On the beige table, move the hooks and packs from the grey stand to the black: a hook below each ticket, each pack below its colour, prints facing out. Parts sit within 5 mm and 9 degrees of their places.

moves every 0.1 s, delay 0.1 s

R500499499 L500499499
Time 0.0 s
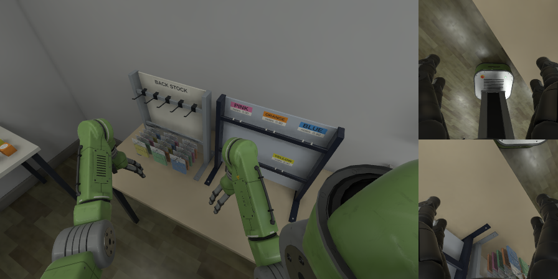C547 R521670334500600500410500456126t518426647i518574647m482574647r482426647e538632262 L417670354500600500590500544126t518574647i518426647m482426647r482574647e435621279 E474547

L496496499501499500500
L490492499502498501500
L479485499504496501500
L468478499507494502500
L461471499508493503500
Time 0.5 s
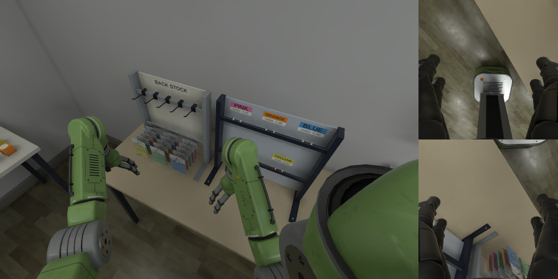C547 R520670334500600500410500456126t518426647i518574647m482574647r482426647e538632262 L408664354498600506587499549126t518574647i518426647m482426647r482574647e431620278 E474547

L457469497508492503500
L456467494509492503500
L457467491509492504500
L458467489508491504500
L459467487508491504500
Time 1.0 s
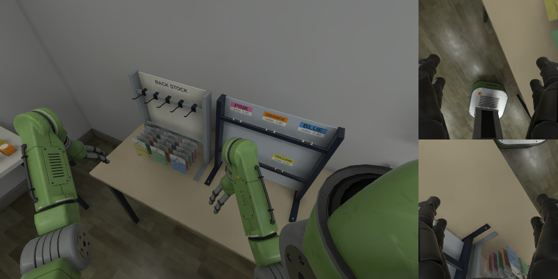C547 R521670334500600500410500456126t518426647i518574647m482574647r482426647e538632262 L384647352490597521579495561126t518574647i518426647m482426647r482574647e421618275 E474547

L460466485508492505500
L461466482508492505500
L462466480507492505500
L463467478507492505500
L465466476507492506500
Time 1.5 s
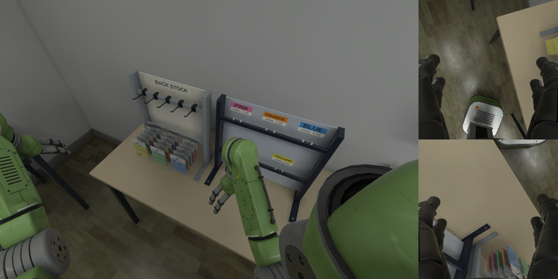C547 R521670334500600500410500456126t518426647i518574647m482574647r482426647e538632262 L364630344479592532570491571126t518574647i518426647m482426647r482574647e414616271 E474547

L466466474507492506500
L468465472507492506500
L470465470506491506500
L472466469506491506500
L473466467506492506500
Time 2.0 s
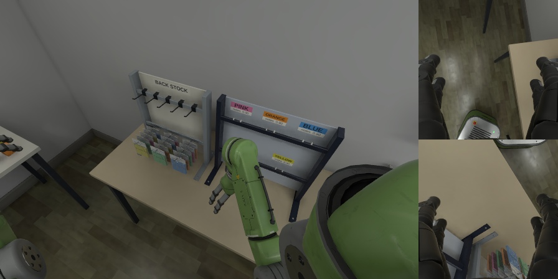C547 R521670334500600500410500456126t518426647i518574647m482574647r482426647e538632263 L344609328462583540558488580126t518574647i518426647m482426647r482574647e405612264 E474547

L475466465506492507500
L477465464506492507500
R501500499 L480465463505492507500
L482466462505492507500
L484466461505492507500
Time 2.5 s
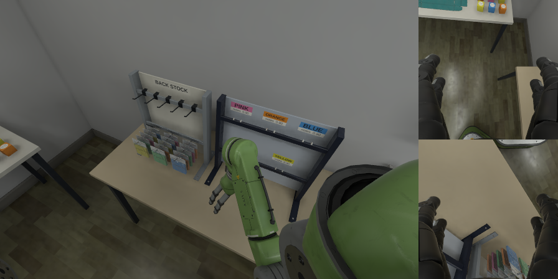C547 R521670334500600500410500456126t518426647i518574647m482574647r482426647e538632263 L331591308446573542547485587126t518574647i518426647m482426647r482574647e398609256 E474547

Re500499501 L486466460505492508500e487495488
L489466459505491508500
L491466459504491508500
L493465458504492508500
L496466457504492508500
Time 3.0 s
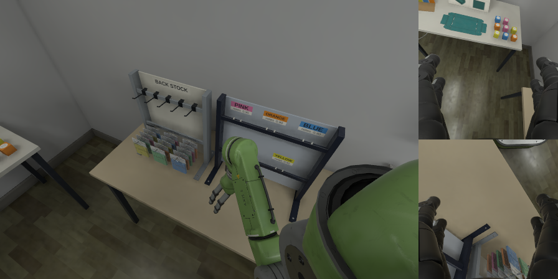C547 R521670334500600500410500456126t518426647i518574647m482574647r482426647e538631263 L323571286430560539536483592126t518574647i518426647m482426647r482574647e392605248 E474547

L499467457504491508500
L501467456503491508500
L504467456503492509500
L507467457503492509500
L509468457503491509500e501490482
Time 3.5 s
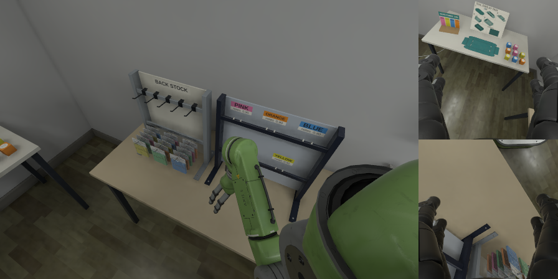C546 R521670334500600500410500456126t518426647i518574647m482574647r482426647e538631263 L323553262416545530524481595126t518574647i518426647m482426647r482574647e389600239 E474547

L511468457503491509500e504490481
Re500500500 L515468458502491509500e504490481
L518469458502491509500
L519470460502491509500
L520472463501492509500
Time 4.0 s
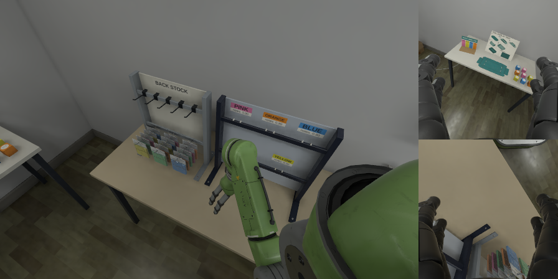C546 R521671334500600500410500456126t518426647i518574647m482574647r482426647e538633263 L329539241407530519513479597126t518574647i518426647m482426647r482574647e390597230 E474547

L518478471501493508500
L513485480501495505500
L508491489500497503500
hold
hold
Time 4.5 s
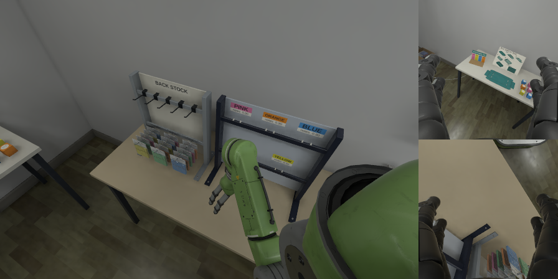C546 R521671334500600500410500456126t518426647i518574647m482574647r482426647e538633263 L336530230403520510506479598126t518574647i518426647m482426647r482574647e390594224 E474547

L501499499
hold
hold
Re500507503 Le510500499
hold
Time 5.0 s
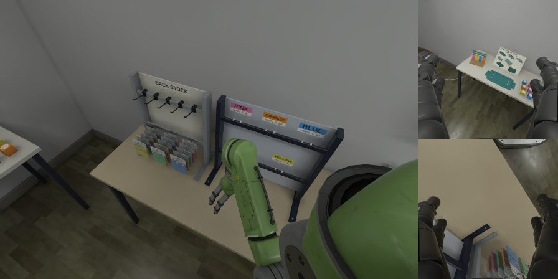C546 R521671334500600500410500456126t518426647i518574647m482574647r482426647e538633264 L336529229403520510506479598126t518574647i518426647m482426647r482574647e392593223 E474547

hold
hold
hold
hold
B500501499
B501505494
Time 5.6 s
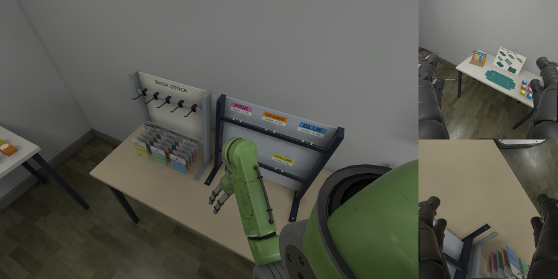C546 R521670334500600500410500456126t518426647i518574647m482574647r482426647e538634264 L336529230403520510506479598126t518574647i518426647m482426647r482574647e393593223 E474547

B502511488
B504517481
B505522474
B507528467
B508534461
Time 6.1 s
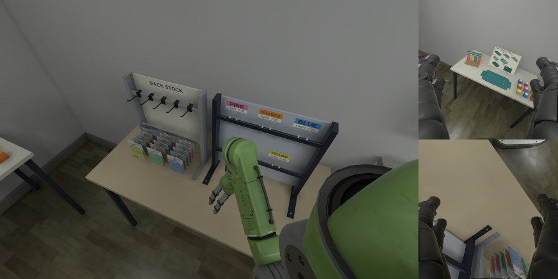C546 R520670334500600500410500456126t518426647i518574647m482574647r482426647e536634263 L336529230403520510506479598126t518574647i518426647m482426647r482574647e390593224 E474547

B509538455
B510542450
B512546446
B513550441
B514553437
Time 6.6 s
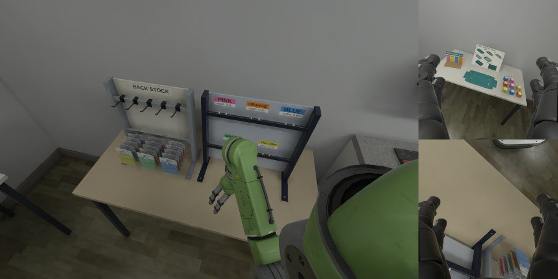C546 R520670334500600500410500456126t518426647i518574647m482574647r482426647e535634263 L336529230403520510506479598126t518574647i518426647m482426647r482574647e389593226 E474547

B515556434
B515558432
B516560430
B516560429
B516561428
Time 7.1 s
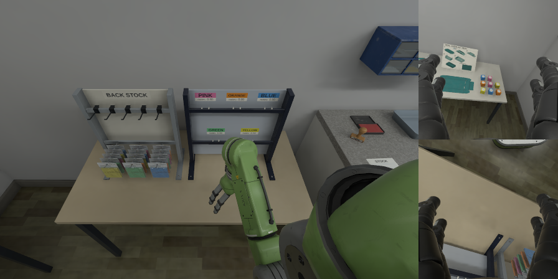C546 R520670334500600500410500456126t518426647i518574647m482574647r482426647e536634263 L336529230403520510506479598126t518574647i518426647m482426647r482574647e390593226 E474547

B517561428
B517560429
B516558431
B515557433
B514554436
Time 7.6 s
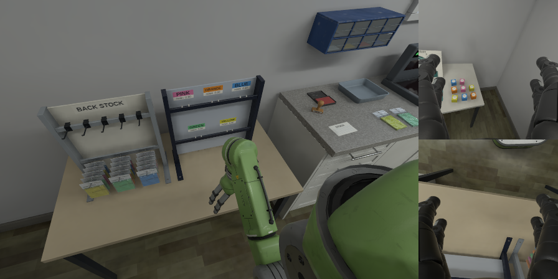C546 R521670334500600500410500456126t518426647i518574647m482574647r482426647e536634263 L336529230403520510506479598126t518574647i518426647m482426647r482574647e390593226 E474547

B513551440
B512548444
B511544448
B510540453
B508535459
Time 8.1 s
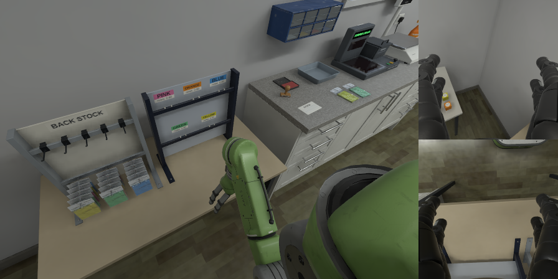C546 R521670334500600500410500456126t518426647i518574647m482574647r482426647e539634264 L336529230403520510506479598126t518574647i518426647m482426647r482574647e394593224 E474547

B507530465
B506524471
B504519478
B503513485
B502507492
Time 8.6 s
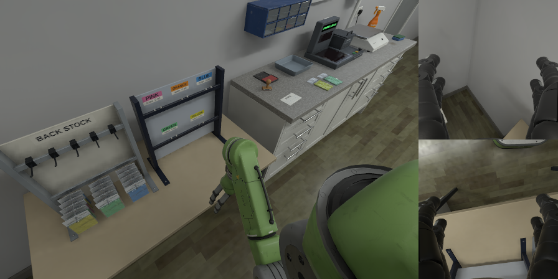C546 R521670334500600500410500456126t518426647i518574647m482574647r482426647e539634264 L336529230403520510506479598126t518574647i518426647m482426647r482574647e394593224 E474547

hold
hold
hold
hold
hold
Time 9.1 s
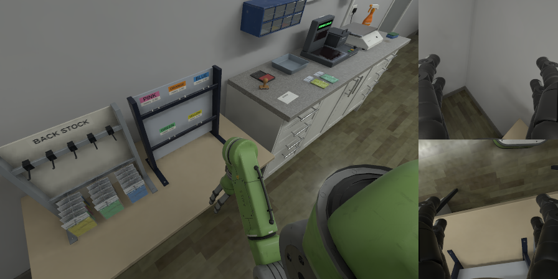C546 R520670334500600500410500456126t518426647i518574647m482574647r482426647e538633264 L336529229403520510506479598126t518574647i518426647m482426647r482574647e393593223 E474547

hold
hold
hold
hold
hold
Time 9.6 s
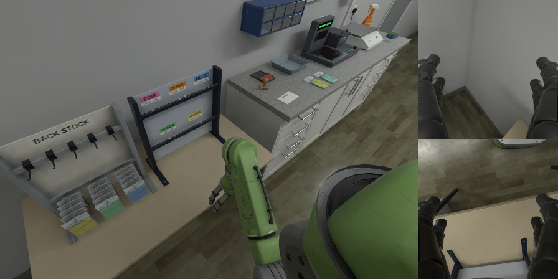C546 R521670334500600500410500456126t518426647i518574647m482574647r482426647e538633264 L336529230403520510506479598126t518574647i518426647m482426647r482574647e393593223 E474547

R502500500
R504500501501499498500
R507501503502498496500
R510502505503497494500
R513502508504496492500
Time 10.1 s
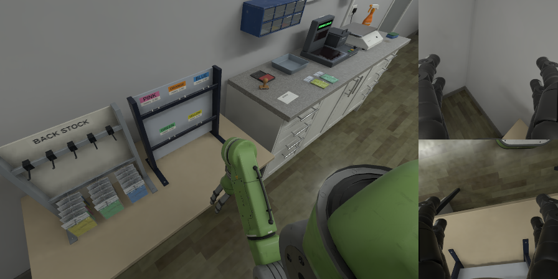C546 R523671335504600502411505454126t518426647i518574647m482574647r482426647e538634264 L336529230403520510506479598126t518574647i518426647m482426647r482574647e393593223 E474547

R516502510505495490500
R519501513506494487500e500500501
R521500516507493485500e500499501
R521497519508491484500e500500499
R521494522509490482500e500502499
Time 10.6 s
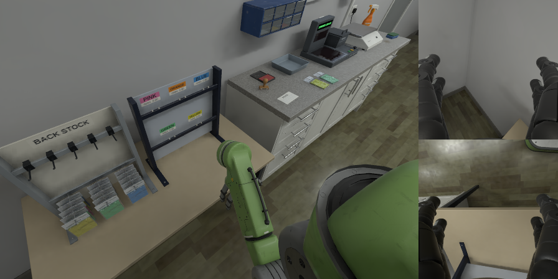C546 R531672342523597512419526447126t518426647i518574647m482574647r482426647e538635264 L336530230403520510506479598126t518574647i518426647m482426647r482574647e393593223 E474547

R521490526511488480500e499502499
R519486530512487479500e500503499
R514481532513485478500e499503499
R509476535514483476500e500503499
R502471537515481475500e500502499
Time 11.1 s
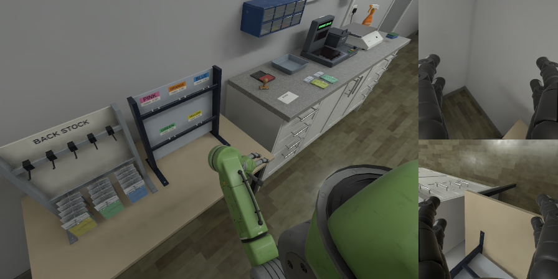C546 R542665358551578538449562440126t518426647i518574647m482574647r482426647e537635265 L336529230403520510506479598126t518574647i518426647m482426647r482574647e393593223 E474547

R494466538515479475500e499502499
R484461538516477474500e499502499
R473457537517475473500e499503500
R462451535517474472500e498502501
R453444530517473470500
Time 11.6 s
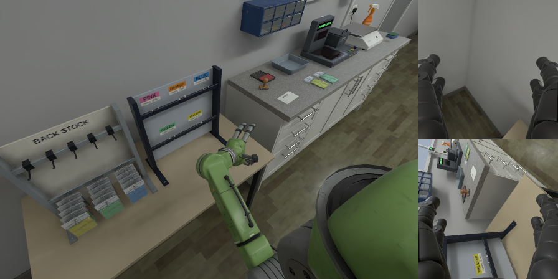C546 R534641382554530579516589456126t518426647i518574647m482574647r482426647e536636266 L336529229403520510506479598126t518574647i518426647m482426647r482574647e393593223 E474547

R446436525517473466500
R440429518519474462500
R437422509520476458500
R436416500522480454500
R438415491525486451500
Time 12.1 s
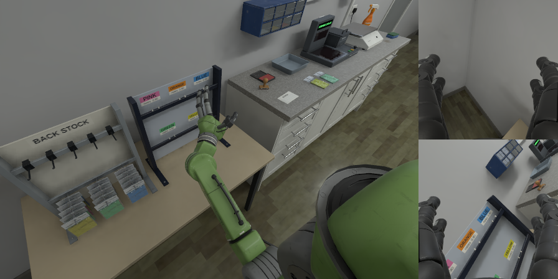C546 R505607393518481596576565499126t518426647i518574647m482574647r482426647e534636269 L336529229403520510506479598126t518574647i518426647m482426647r482574647e393593223 E474547

R440417482528491449500
R444424475529496448500
R449434471531501447500
R453446470532504448500
R458458471532507449500e491496519
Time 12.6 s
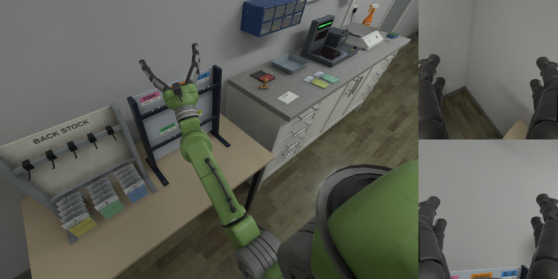C546 R471564383467444576593468517126t518426647i518574647m482574647r482426647e529630276 L336529229403520510506479598126t518574647i518426647m482426647r482574647e393593223 E474547

R465469474532510451500e492493517
R472478478531511453500e493492516
R478487483530512455500e493491515
R486493489528513457500
R493497494526514459500
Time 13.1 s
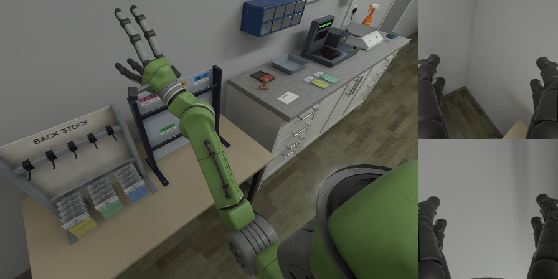C546 R449550370429458556522411461126t518426647i518574647m482574647r482426647e524626285 L336529229403520510506479598126t518574647i518426647m482426647r482574647e393593223 E474547

R500500499524514461500
R506502502521513463500
R511502504519513466500
R515502506517512469500e496491510
R518502507514511472500e496492510
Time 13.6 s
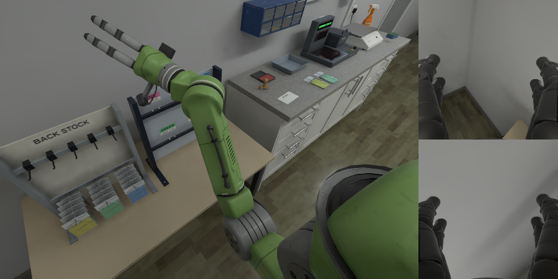C546 R451552371424486564453444432126t518426647i518574647m482574647r482426647e522620290 L336529229403520510506479598126t518574647i518426647m482426647r482574647e393593223 E474547

R520501507511511475500e496491507
R520500506510510478500e497492506
R519501505508509480500e497494505
R518500504506508483500
R516499502505506487500
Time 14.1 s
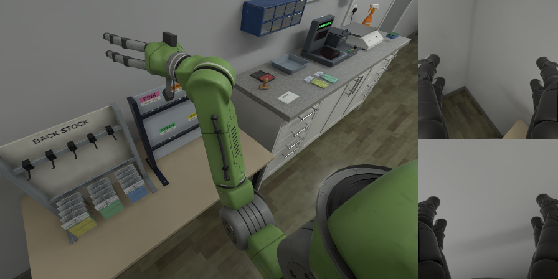C546 R460553375434502575426482435126t518426647i518574647m482574647r482426647e521617292 L336529229403520510506479598126t518574647i518426647m482426647r482574647e393593223 E474547

R514500502503505490500
R510500501502504493500
R506499501501502496500
R503499500
hold
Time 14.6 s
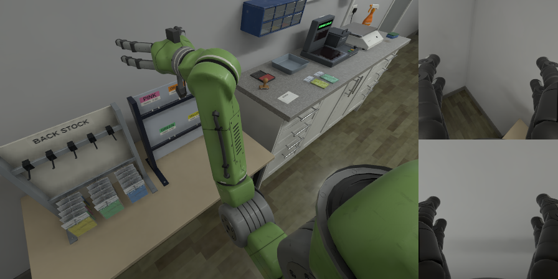C546 R466553376441509580419500441126t518426647i518574647m482574647r482426647e521614293 L336529229403520510506479598126t518574647i518426647m482426647r482574647e393593223 E474547

hold
hold
hold
R503499499
R504499498
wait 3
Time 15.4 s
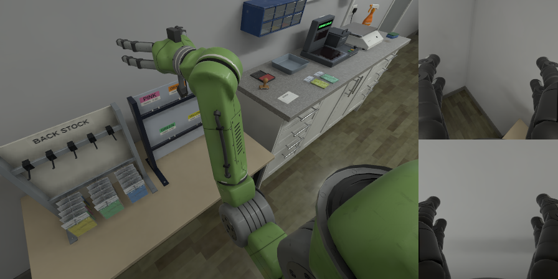C546 R466553376441509580419500441126t518426647i518574647m482574647r482426647e521614293 L336529229403520510506479598126t518574647i518426647m482426647r482574647e393593223 E474547

R502500500
R502502500 L502502499
R502505499e499507502 L502505499e500506501
R502508499e498511503 L502508499e500509501
R502511500e499513502 L502510500e500511501
R502514500e500515500 L502514500e500514501
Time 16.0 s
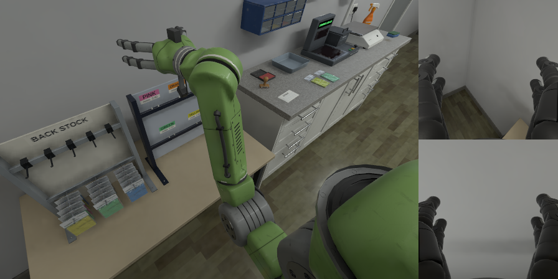C546 R466553376441509580419500441126t518426647i518574647m482574647r482426647e521614294 L336529229403520510506479598126t518574647i518426647m482426647r482574647e393592223 E474547

R502518499e500518500 L502517499e500518501
R502520499e499521500 L502520499e500521500
R501522499e500523500 L502523499e500524501
R501525499e500525498 L501525499e500526501
R502527499e501526498 L501526499e501527501
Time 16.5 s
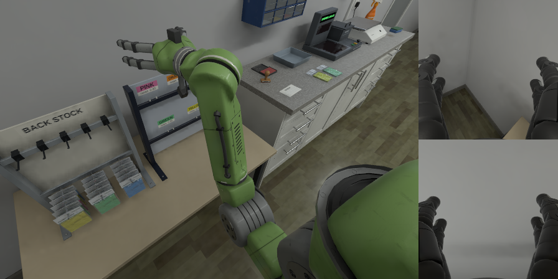C546 R466553376441509580419500441126t518426647i518574647m482574647r482426647e521615293 L336530229403520510506479598126t518574647i518426647m482426647r482574647e393594223 E474547

R502525500e500524499 L502524499e501525501
R502521500e500522500 L502520499e500521501
R502519499e499520501 L502519499e500519501
R502520499e499521500 L502519499e500520501
R502521499e500521500 L502520500e500521501
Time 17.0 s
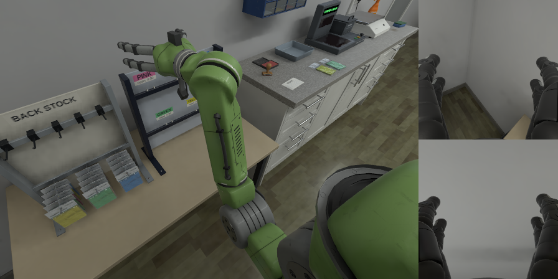C546 R466554376441509580419500441126t518426647i518574647m482574647r482426647e521616293 L336531229403520510506479598126t518574647i518426647m482426647r482574647e393594223 E474547

R502521500e500521500 L502520500e500521501
R501519500e499520501 L502519499e500520501
R501520499e499520500 L502520499e500521500
R502520499e500521500 L502520499e500521501
R502521499e500521500 L502520499e500521501
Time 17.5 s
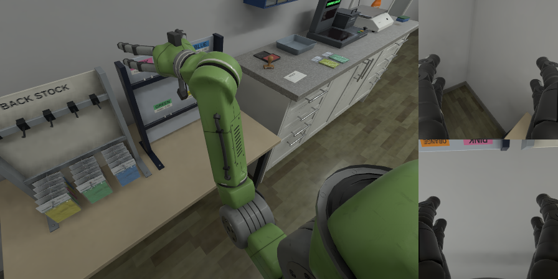C546 R466555376441509580419500441126t518426647i518574647m482574647r482426647e521615293 L336531229403520510506479598126t518574647i518426647m482426647r482574647e393593223 E474547

R502520499e500521500 L502519499e500520501
R502519500e499520500 L501519500e500520501
R502518500e499519500 L501519500e500520501
R501519499e500520500 L502519499e500520501
R501519499e499520500 L502519499e500519500
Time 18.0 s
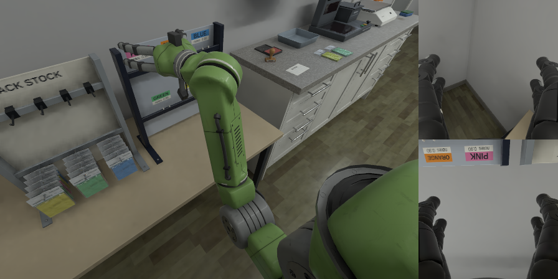C546 R466554376441509580419500441126t518426647i518574647m482574647r482426647e521616293 L336531229403520510506479598126t518574647i518426647m482426647r482574647e393595223 E474547

R502519499e500520500 L502518499e500519501
R502519500e500520500 L501518499e500519501
R502519500e500519500 L502518499e500519501
R501519500e500519500 L502518500e500519501
R501518499e499519500 L502518500e500519501
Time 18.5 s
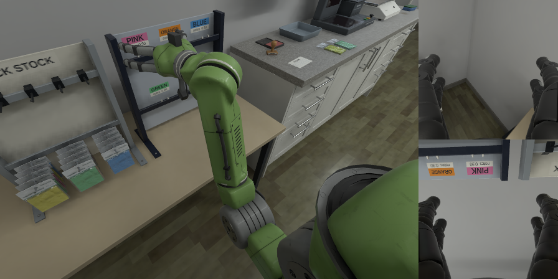C546 R466555376441509580419500441126t518426647i518574647m482574647r482426647e521616293 L336531229403520510506479598126t518574647i518426647m482426647r482574647e393595223 E474547

R502518499e499519500 L501518499e500519501
R502518499e500519500 L501518499e500519500
R501518499e499518500 L502517499e500518501
R501517499e499518500 L502517499e500518501
R502516500e499517501 L502516499e500517501
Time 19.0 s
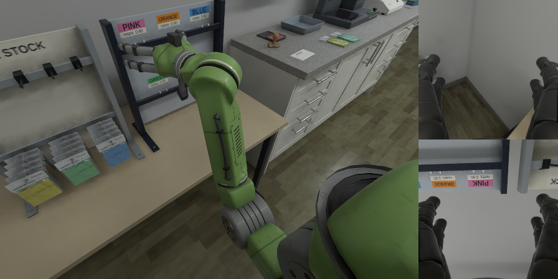C546 R466555376441509580419500441126t518426647i518574647m482574647r482426647e521615293 L336531229403520510506479598126t518574647i518426647m482426647r482574647e393594223 E474547

R502516500e500517501 L501516500e500517501
R502518500e500518499 L501517500e500518501
R501517499e500518500 L502517499e500518501
R501517499e499518500 L502517499e500518500
R501517499e500518500 L501516499e500517501
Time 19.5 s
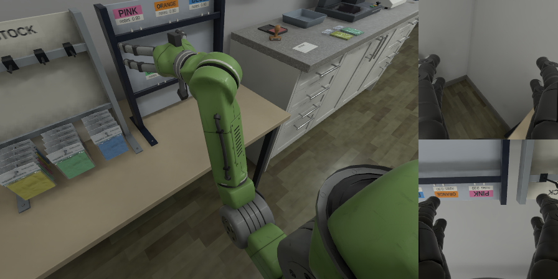C546 R466555376441509580419500441126t518426647i518574647m482574647r482426647e521616293 L336531229403520510506479598126t518574647i518426647m482426647r482574647e393595223 E474547

R502517500e500517500 L501516499e500517501
R502516500e500516500 L502515500e500516501
R502516499e500517500 L502516500e500517501
R501517499e499517500 L502517499e500518501
R501517500e499517500 L501516499e500517500
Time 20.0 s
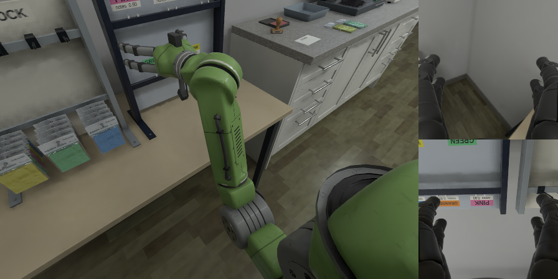C546 R466555376441509580419500441126t518426647i518574647m482574647r482426647e521616293 L336531229403520510506479598126t518574647i518426647m482426647r482574647e393595223 E474547

R501515500e500516500 L501515499e500516501
R502514499e500515500 L502515500e500516501
R502513499e499515501 L502513500e500514501
R501510500e498513503 L501510499e499511501
R501507500e498509503 L501506499e498507501
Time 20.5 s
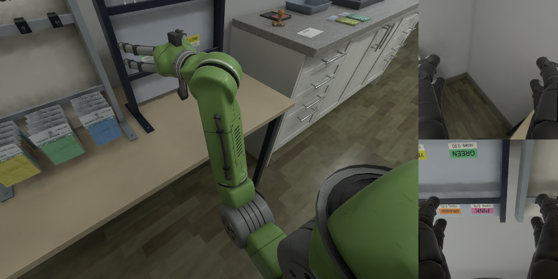C546 R466554376441509580419500441126t518426647i518574647m482574647r482426647e521616294 L336531229403520510506479598126t518574647i518426647m482426647r482574647e393594223 E474547

L501503499e500504500
Re499502500 Le500502501
R502500499
hold
hold
R501501500 L502500500
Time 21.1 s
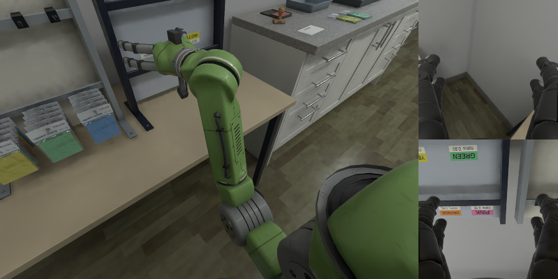C546 R466554376441509580419500441126t518426647i518574647m482574647r482426647e520616294 L336530229403520510506479598126t518574647i518426647m482426647r482574647e393594223 E474547

R501505499e500506500 L502505500e500506501
R501513499e499514500 L502513500e500514501
R501520500e500520500 L501519499e500520500
R501521500e500521500 L501520499e500521500
R501517500e499518501 L501517499e500518501
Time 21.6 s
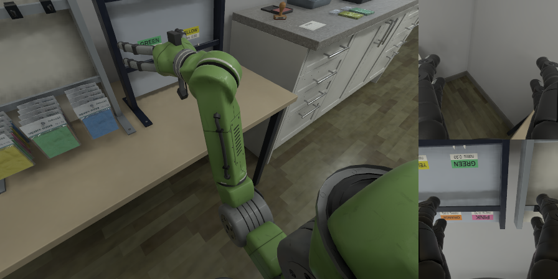C546 R466554376441509580419500441126t518426647i518574647m482574647r482426647e520615294 L336530229403520510506479598126t518574647i518426647m482426647r482574647e393593223 E474547

R502509499e499511501 L501509500
hold
L502500499
hold
hold
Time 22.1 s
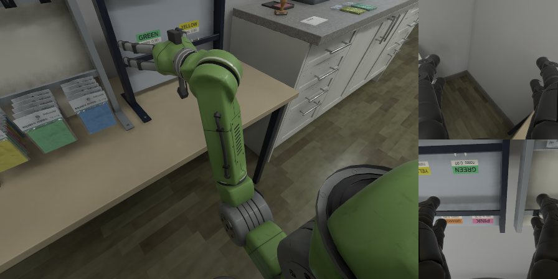C546 R466554376441509580419500441126t518426647i518574647m482574647r482426647e520616294 L336530229403520510506479598126t518574647i518426647m482426647r482574647e393594223 E474547

hold
R501500500 E510491
E534469
E562443
E578429
E572434
